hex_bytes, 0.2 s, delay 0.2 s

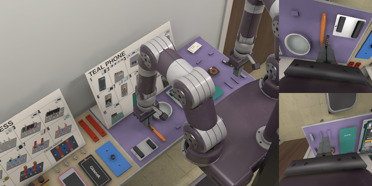R 366 1310 1047, 0 100 0, -78 -1 -63, 0. L -26 1348 831, -1 100 0, -79 -1 -61, 7. Base. Camera 1401, -3 81 59, 100 4 0

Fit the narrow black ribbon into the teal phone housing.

800800800800800800FFC83F59A7F18017FE7F1F16800800800
